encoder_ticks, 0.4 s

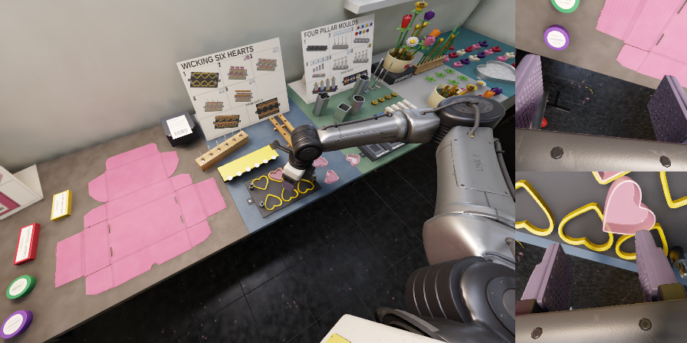R joints 86 71 -103 125 83 -75 37, 387 -323 853, -3 8 -100, 30 -95 -8, 56. L joints 100 48 -92 69 95 -98 21, 620 407 1043, 0 0 -100, 0 -100 0, 94. Torso joints 265. Camera 215 -42 1400, 42 -32 -85, -61 -79 0
3022,2859,879,3475,2992,1200,2471,56,3191,2598,998,2835,3124,938,2287,94,265

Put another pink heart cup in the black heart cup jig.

3016,2851,895,3395,3068,1193,2125,56,3191,2599,998,2836,3124,938,2288,94,265
